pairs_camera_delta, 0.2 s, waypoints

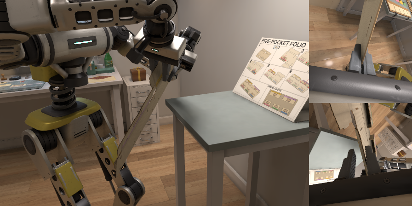R 15 -76 653, 3 57 82, -91 -33 26, 20. L 46 -85 813, -42 76 -49, -89 -43 10, 1. Camera 1191, -6 -94 -33

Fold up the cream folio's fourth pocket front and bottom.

R: position x=-1 y=+12 z=+21 rotation rx=-0.1 ry=+0.0 rz=+0.0 grip=-1 | L: position x=+0 y=+0 z=+1 rotation rx=-0.8 ry=+1.4 rz=-0.7 grip=-1
